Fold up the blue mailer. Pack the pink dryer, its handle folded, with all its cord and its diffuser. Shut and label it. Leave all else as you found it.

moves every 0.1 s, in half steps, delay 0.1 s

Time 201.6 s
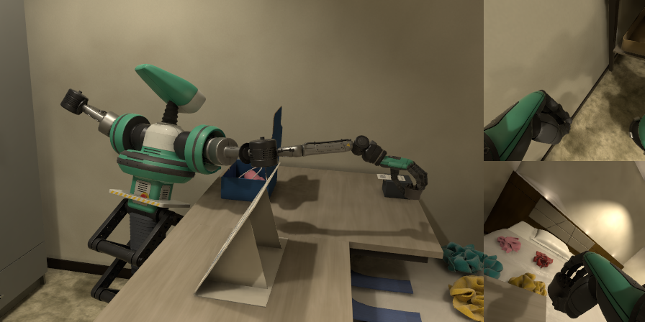C516 R642620613542589480580453463047t515517624i521578625m504581626r487574621l473576609e518602635 L377681824483595475449470420000t514458623i522449626m504450626r488449622l473447609e315584770

hold
hold
hold
R498494500 L498494500
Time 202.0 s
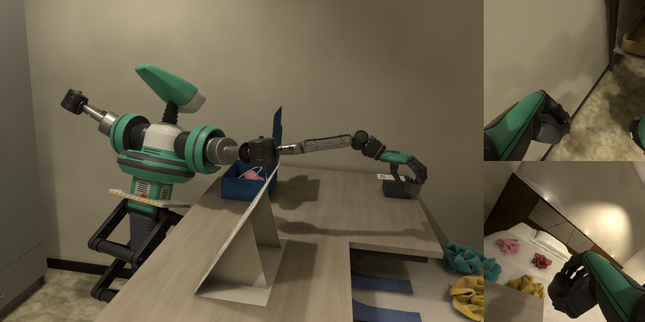C516 R642620613542589480580453463047t515517624i521578625m504581626r487574621l473576609e518602635 L377681823483595475449470420000t514458623i522449626m504450626r488449622l473447609e315584770

R499484498500500498500e498492493 L500484500e500480502
R497470495e497476489 L500468500e497466503
R497454495e497458487 L500452500e493456502
R497446497e500452492 L499446498500500498500e490456498
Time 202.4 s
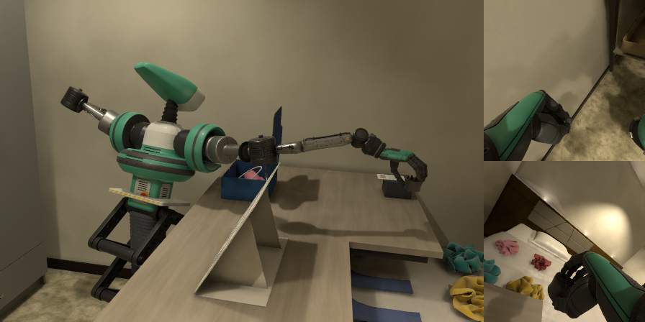C516 R642615612543588481580453462047t515517624i521578625m504581626r487574621l473576609e518598633 L377676824483595475449470420000t514458623i522449626m504450626r488449622l473447609e315579770

R498446500502500500500e500452492 L498446500e490458498
R500454500e500454492 L500452500e489462501
R502458500500500500500e498454491 L500458500e490466506
R502454500e498452491 L500456500e491464504
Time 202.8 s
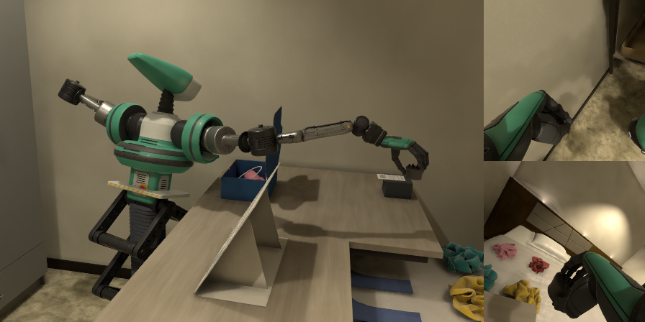C516 R641605612543588481580453462047t515517624i521578625m504581626r487574621l473576609e518588631 L377666823484595475448470420000t514458623i522449626m504450626r488449622l473447609e313570770

R500454502e498452491 L500454500e491466504
R500454502e498452491 L500456500e491468504
R500456502e500452494 L500458500e491468504
R502456500e500454494 L500456502e493466502
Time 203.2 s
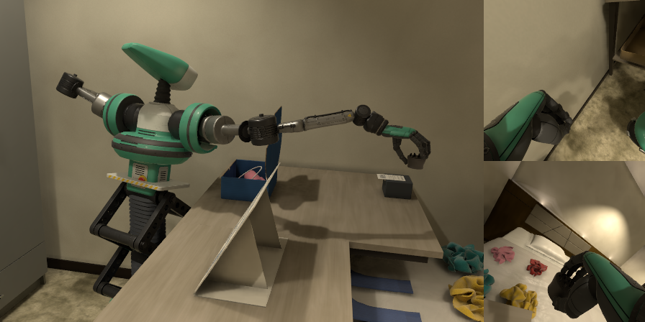C516 R641595612543588481580453462047t515517624i521578625m504581626r487574621l473576609e517578630 L377657823484595475448470420000t514458623i522449626m504450626r488449622l473447609e311564770

R501458502e501454496 L500456500e493466502
R501458502e499454496 L500458500e493468502
R500462500e499454496 L500464500500500502500e495472505
R500470502498500500500e499458496 L500474500e496476509
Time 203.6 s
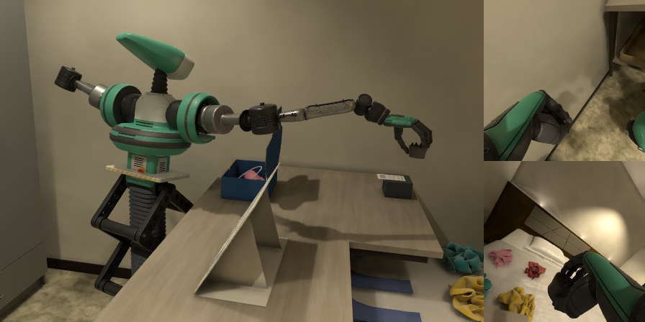C516 R642586612543588481580453462047t515517624i521578625m504581626r487574621l473576609e517569629 L377647824484595475449470420000t514458623i522449626m504450626r488449622l473447609e310557771

Re499472498 Le498484508
R501496502
R502502500500500502500
hold
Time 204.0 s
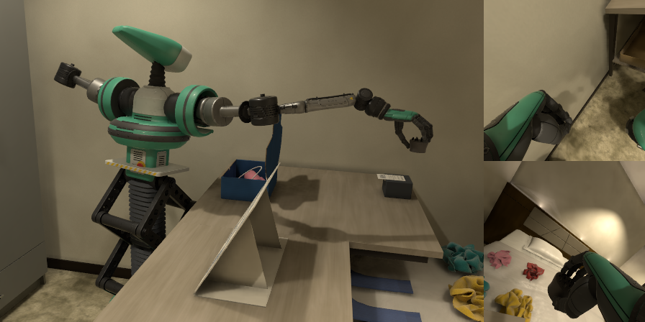C516 R642584612543588480580453463047t515517624i521578625m504581626r487574621l473576609e517566629 L377646823483595474449469420000t514458623i522449626m504450626r488449622l473447609e310555772

Rt502535490
hold
hold
B499501495
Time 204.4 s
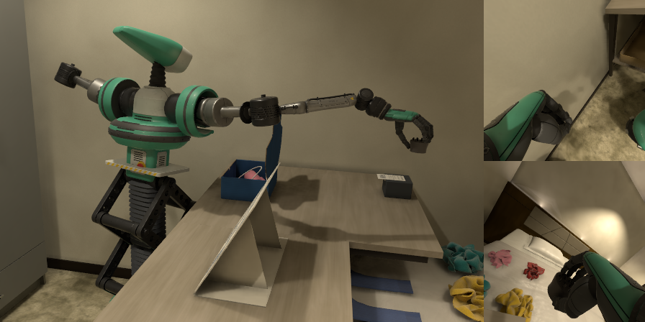C516 R642584613542588480580453463047t515517624i521578625m504581626r487574621l473576609e518566629 L377646823483595474449469420000t514458623i522449626m504450626r488449622l473447609e310555772

B497503487
B495505477
B493507469
B492508460
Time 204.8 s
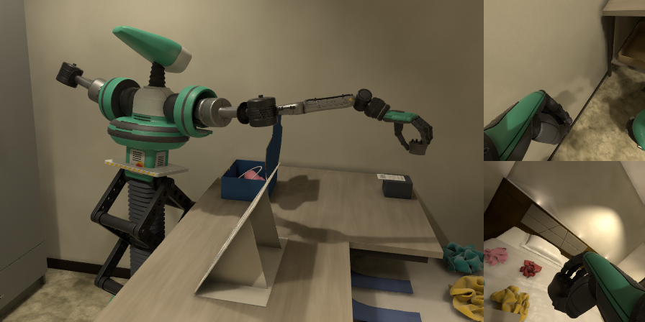C516 R634584599541588478578453458047t515517624i521578625m504581626r487574621l473576609e511566623 L382646825482595475444469423000t514458623i522449626m504450626r488449622l473447609e311555777

L498498500 B490510452
B489512444
B487514438
B486515432
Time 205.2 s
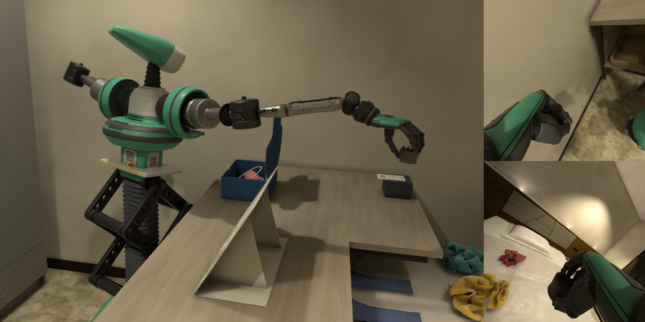C516 R615585571538588473572453449047t515517624i521578625m504581626r487574621l473576609e492566608 L393646827479595478435469430000t514458623i522449626m504450626r488449622l473447609e318555790

B485516426
B484518420
B483519417
Lt501499499 B483519414
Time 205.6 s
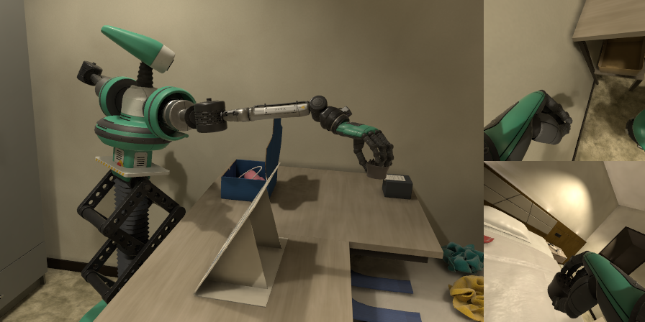C516 R574584529531588465560453435047t515517624i521578625m504581626r487574621l473576609e461566591 L411646827475595483422469446000t514458623i522449626m504450626r488449622l473447609e331555807

B483519412
B482520411
B482520411
Lt501499500 B483520412
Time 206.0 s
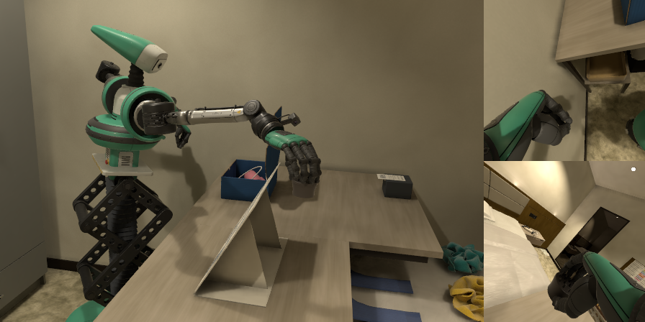C516 R509584490521588458539453421047t515517624i521578625m504581626r487574621l473576609e422566581 L434646821471595491410469469000t514458622i522450626m504450626r488449622l473447609e349555823

B483519413
B483519416
Rt503535489i499482496r501496500 B484518419
B485517424
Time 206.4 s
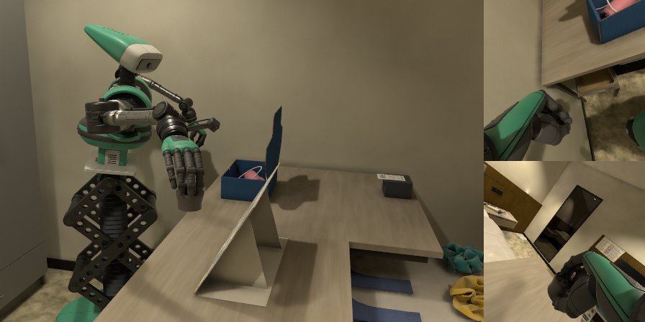C516 R454584473512588455522453414047t515517624i521578625m504581626r487574621l473576609e384566581 L450646812470595497405469489000t514458623i522450626m504450626r488449622l473447609e370555833

B486515429
Rr501498500 B487514436
B488512442
B489511450
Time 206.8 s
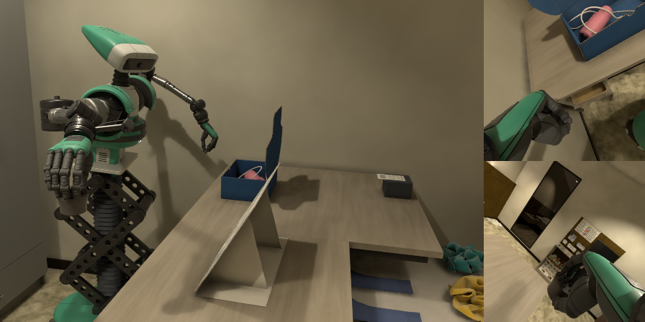C516 R402584468503588453505453412047t516517624i521578625m504581626r487574622l473576609e355566587 L463646802470595503405469507000t514458623i522450626m504450626r488449622l473447609e388555837

B491509457
B493507466
B495505474
B496504483
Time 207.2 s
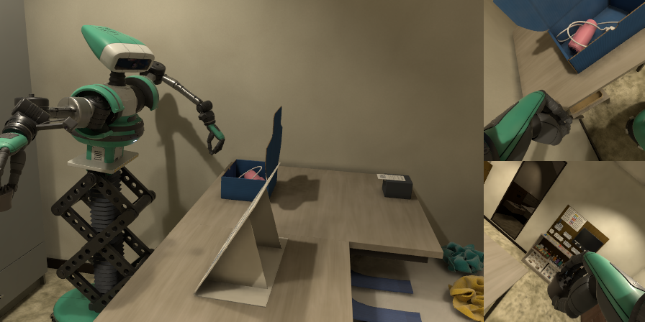C516 R370584470497588453495453412047t516517624i521578625m504581626r487574622l473576609e339566592 L469646794470595506407470518000t514458623i522450626m504450626r488449622l473447609e398555838

hold
hold
hold
hold
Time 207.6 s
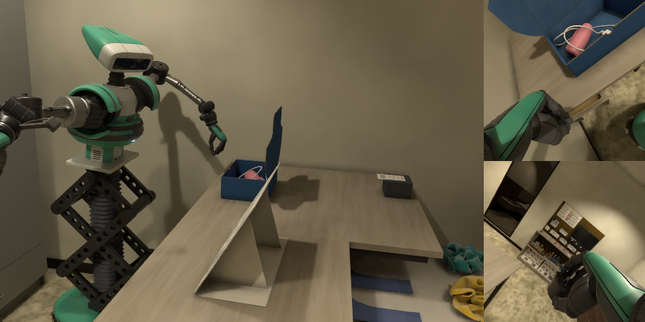C516 R365584471496588453493453412047t516517624i521578625m504581626r487574622l473576609e337566593 L471646793470595507407470520000t514458623i522450626m504450626r488449622l473447609e399555838

R550506523502492500500
R600512546504486499500
R631516560504480499500
R632518559506480500500
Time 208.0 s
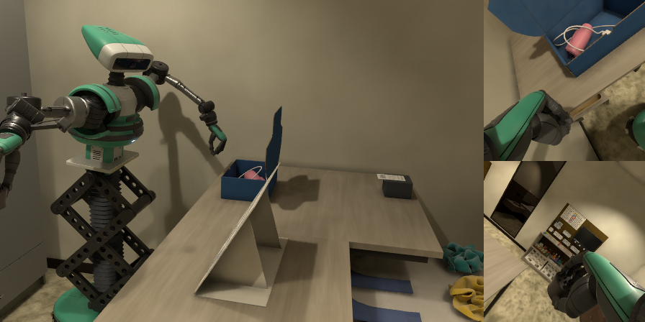C516 R381586478500589455500455411047t516517624i521578625m504581626r488574622l473576609e336565594 L471646793470595507407470520000t514458623i522450626m504450626r488449622l473447609e399555838

R632520559506480500500
R630520558506482500500
R628518558507482498500
R627518559507480498500
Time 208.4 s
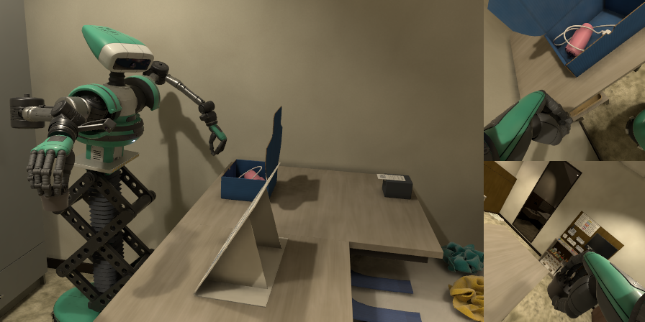C516 R407590490506591459512459410047t516517624i521578625m504581626r488574622l473576609e342567591 L471646793470595507407470520000t514458623i522450626m504450626r488449622l473447609e399555838

R629518560506480500500
R626518563506480500500
R620520570506480500500
R612518578505480497500
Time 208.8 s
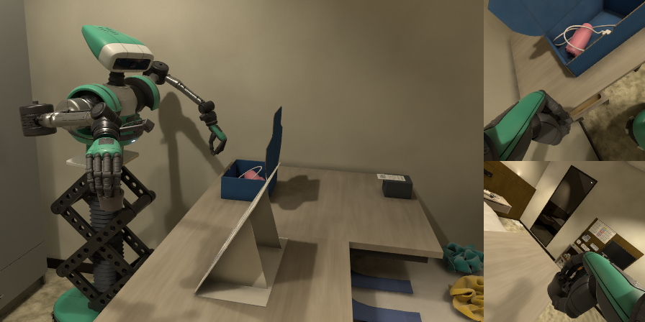C516 R430594501511593464522462410047t516517624i521578625m504581626r488574622l473576609e351572588 L471646793470595507407470520000t514458623i522450626m504450626r488449622l473447609e399555838

R603516590505480497500
R596516601506478500500
R592518606506478500500
R592518606506480500500
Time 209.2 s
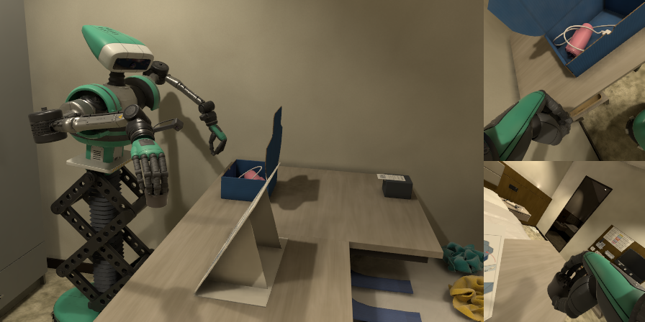C516 R451597519517594469535465413047t516517624i521578625m504581626r488574622l473576609e357576587 L471646793470595507407470520000t514458623i522450626m504450626r488449622l473447609e399555838

R591518606507480498500 Lt501498500
R590516608507480498500
R590516608506478500500e553520501
R590516610506478500500
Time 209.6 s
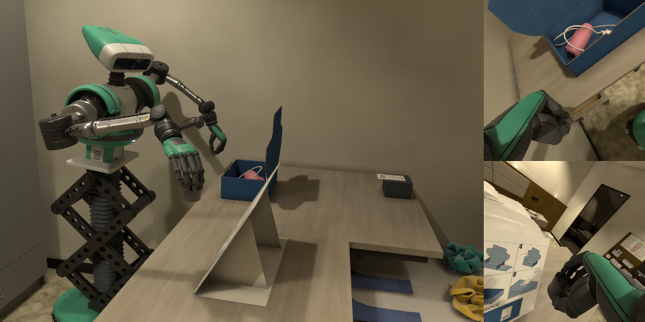C516 R470601541522595476546468417047t516517624i521578625m504581626r488574622l473576609e367581587 L471646793470595507407470520000t514458623i522450626m504450626r488449622l473447609e399555838

R580516614506480500500
R571518619506480500500
R556516626507478498500
R547514630509478498500
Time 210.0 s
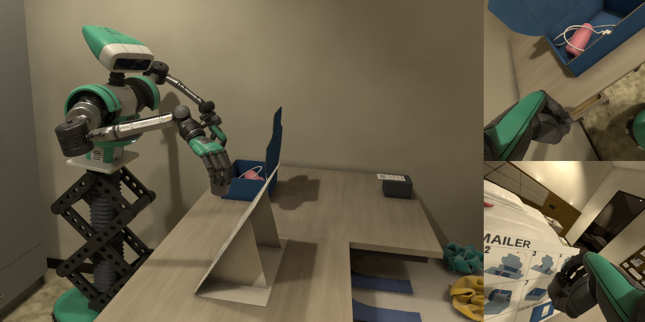C516 R487605565525595483558471424047t516517624i521578625m504581626r488574622l473576609e377585589 L471646793470595507407470520000t514458623i522449626m504450626r488449622l473447609e399555838

R540514634508478500500
R537514636506478500500e540514512
R537516638506476500500e544514515
R536514635507478498500e549516519
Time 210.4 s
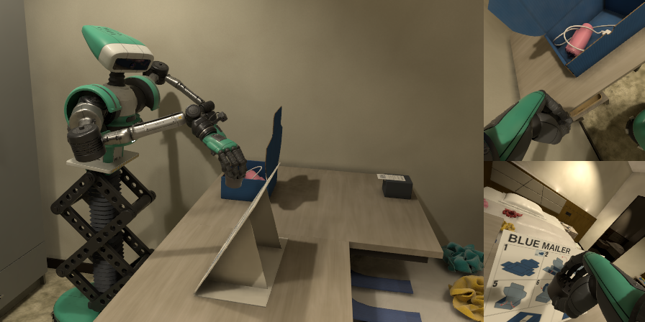C516 R495608592527596491569474432047t516517624i521578625m504581626r488574622l473576609e385588591 L471646793470595507407470520000t514458623i522449626m504450626r488449622l473447609e399555838

R533516637506478500500e554522524
R529514636506478500500e553522526
R521514635508476500500e549520527
R507514632509478498500e541518525 Lt501499499
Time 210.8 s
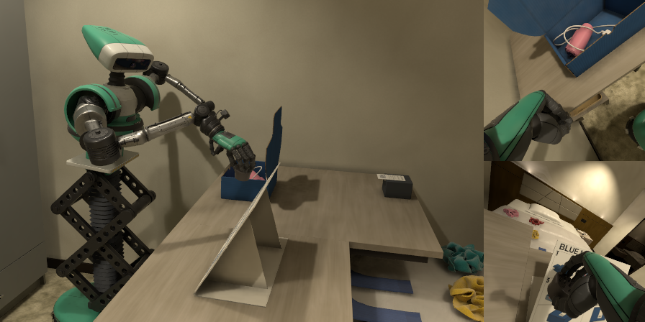C516 R502611620528596500579477443047t516517624i521578625m504581626r488574622l473576609e396592596 L471646793470595507407469520000t514458623i522449626m504450626r488449622l473447609e399555838

R493510630507478498500e533516523
R483510630507478498500e531518524
R479512631506476500500e532518527 Lt501499500
R479512631508476500500e536518530
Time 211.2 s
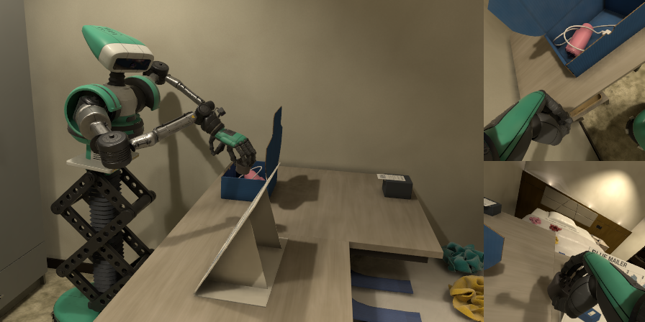C516 R501614647529595509586478455047t516517624i521578625m504581626r488574622l473576609e403596601 L471646793470595507407470520000t514458622i522450626m504450626r488449622l473447609e399555838

R479512631508476500500e539520535
R479512629508478500500e541520540
R487514625506478500500e542520546
R498520619505478497500e544520553
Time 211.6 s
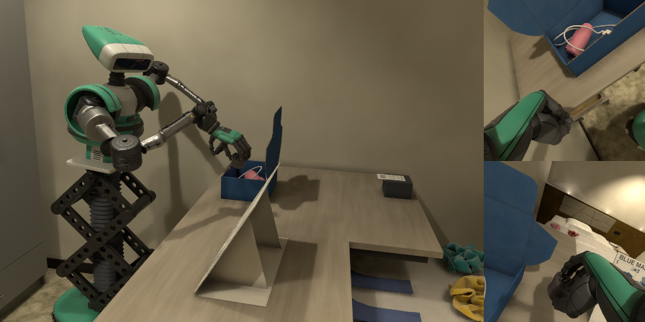C516 R497616674527595518593480468047t516517624i521578625m504581626r488574622l473576609e411600609 L471646793470595507407469520000t514458623i522450626m504450626r488449622l473447609e399555838

R515528609499484496500e550518564
R530536599489492495500e555514574
R547540591484496492500e557508585
R557546583484496492500
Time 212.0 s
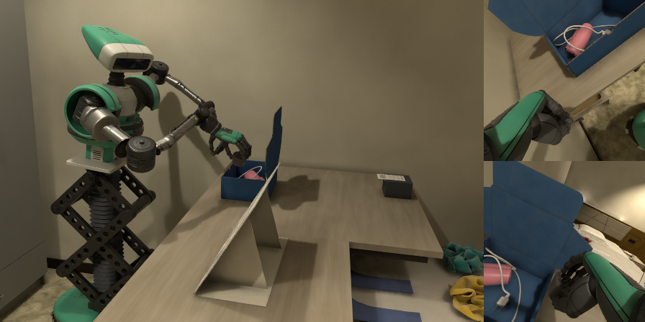C516 R501623695527595517595477478047t516517624i521578625m504581626r488574622l473576609e422603623 L471646793470595507407470520000t514458623i522450626m504450626r488449622l473447609e399555838

R558552571484496492500
R552558557486498490500
R534564538490500491500
R520570518492500490500
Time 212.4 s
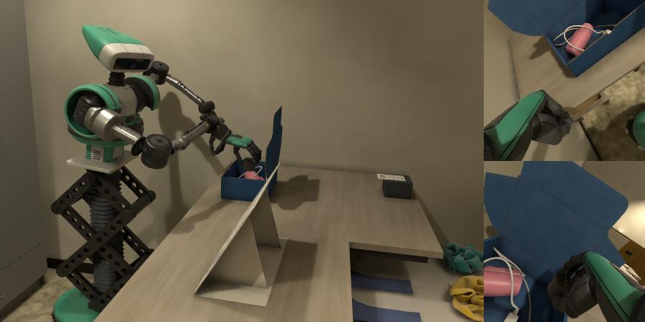C516 R512634708532594508594470483047t516517624i521578625m504581626r488574622l473576609e428606638 L471646793470595507407470520000t514458623i522450626m504450626r488449622l473447609e399555838

R511572505494502490500e494524517
R508574502496502493500e493522513
R506564501498500493500
R502554500 Lt501498500
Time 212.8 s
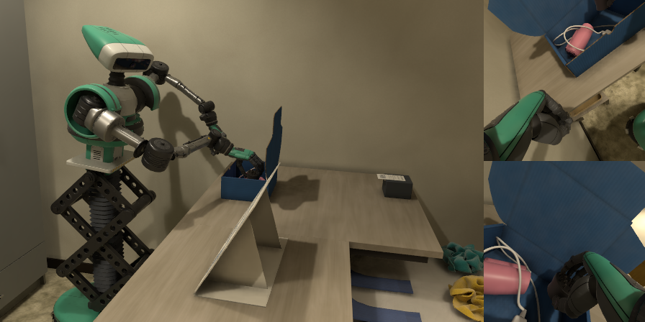C516 R515648710537593504592464484047t516517624i521578625m504581626r488574622l473576609e426610641 L471646793470595507407470520000t514458623i522450626m504450626r488449622l473447609e399555838

R500542498499500498500
R500536498
R500534498
R500530500
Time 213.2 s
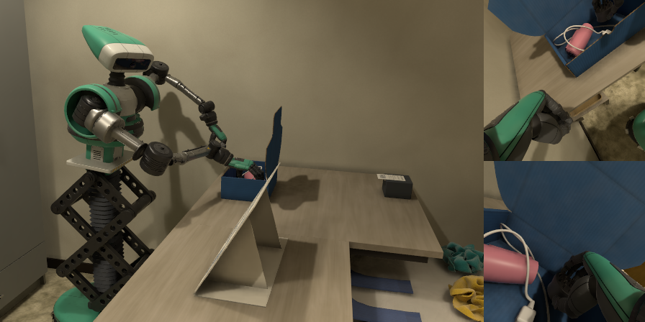C516 R515658710538592503591463484047t516517624i521578625m504581626r488574622l473576609e425614642 L471646793470595507407470520000t514458623i522449626m504450626r488449622l473447609e399555838

R498520500
hold
hold
hold
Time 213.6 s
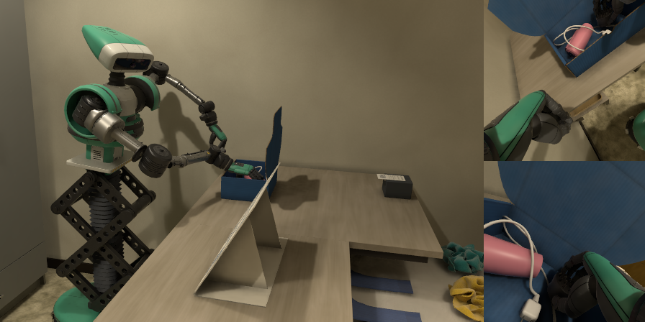C516 R515660710538592503591463484047t516517624i521578625m504581626r488574622l473576609e424615643 L471646793470595507407470520000t514458623i522449626m504450626r488449622l473447609e399555838

hold
Rt502534490i499482497m501487496r500497499
R498498500 Lt501499499
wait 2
Rr500496499
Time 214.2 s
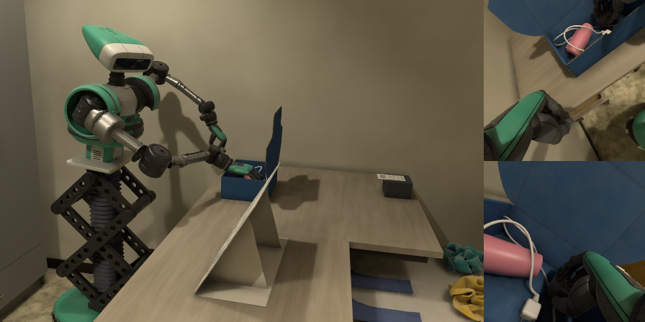C516 R515660710538592503591463484048t516516624i521578625m504581625r487574621l473576609e424615643 L471646793470595507407470520000t514458623i522449626m504450626r488449622l473447609e399555838

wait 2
R500500500t501518497i500491499m501493499r500498500
R500502500t500501500i501500500m500500501r501500500
Rt500499500i500501500m500501500r500501500l500501500
Rt500499500i500502500m500502500r500502500l500502500
R498496501t500499500i499502500m500502499r500503500l500503500
R498482501t500498500i500503500m500502500r500503500l500504500
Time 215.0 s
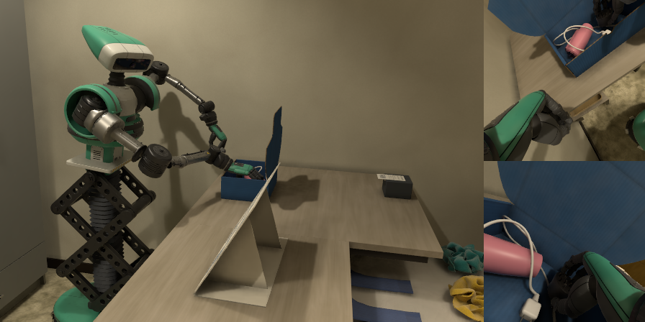C516 R515660710538592503591463484053t515515624i521581625m504584626r487576621l473578609e424615643 L471646793470595507407470520000t514458623i522449626m504450626r488449622l473447609e399555838

R496452501t500490500i500508500m500508500r500512500l500510500e511478490
R496424501r500512500l500510500e514468485
R494410500t500493500i500504500m500504500r501509500e514466485
R494410500t500498500m500499500l500503500e513470489 Lt501498500
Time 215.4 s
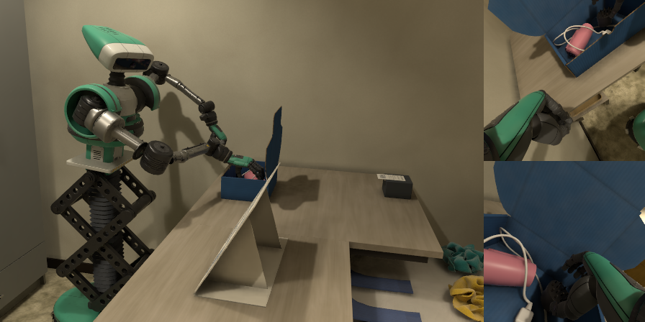C516 R514648710538592503591463484069t515506624i521588625m504591626r487588621l472589609e426610640 L471646793470595507407470520000t514458623i522449626m504450626r488449622l473447609e399555838

R493408502500502500500m500496500e514468493
R489408503499502498500t500501500e515466498
R483402508494504492500e516466502
R476398512489506485500e518466511
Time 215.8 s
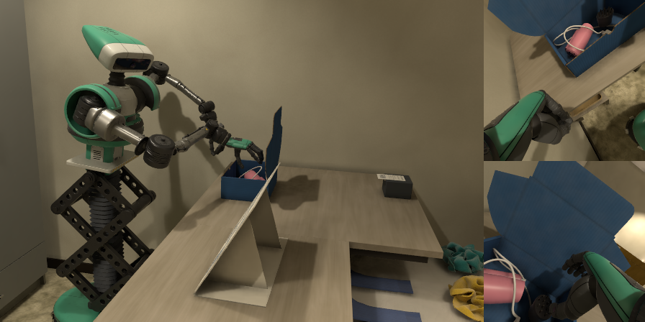C516 R511626711542591500590459483066t515506624i521588625m504587626r488588621l473588609e429603639 L471646793470595507407469520000t514458623i522449626m504450626r488449622l473447609e399555838

R473396516488508482500e518464517
R471396517488510481500e519460521
R471396515488510481500e519458523
R471404515490508483500e518458525
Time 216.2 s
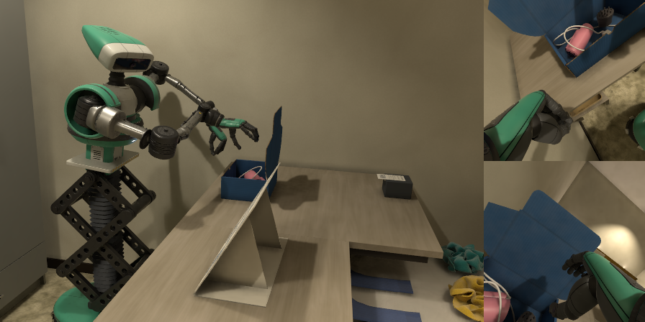C516 R506608714552585491583447482066t515506624i521588625m504587626r488588621l473588609e433596643 L471646793470595507407469520000t514458623i522449626m504450626r488449622l473447609e399555838

R483436510492506490500
hold
hold
hold
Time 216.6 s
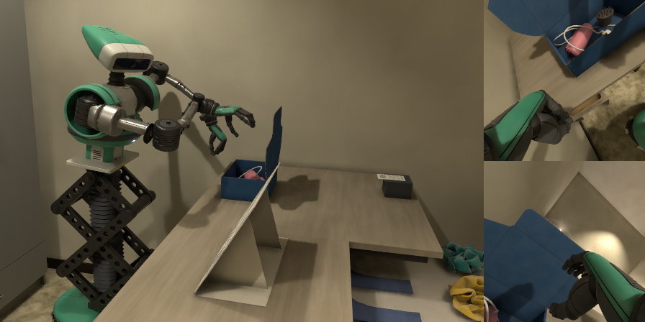C516 R505599715556582487580443481066t515506624i521588625m504587626r488588621l473588609e434592645 L471646793470595507407470520000t514458623i522449626m504450626r488449622l473447609e399555838

hold
R521468507495500478500t500494500i500506500m500506500r500506500l499507498 Lt501501500i499500500m500499499r499498500l499498500
R544438515491500456500 Lt501510501i500491502m500492501r499489501l498490501
R559422521487500445500 Lt501520501i502480501m499482500r500483501l499481501
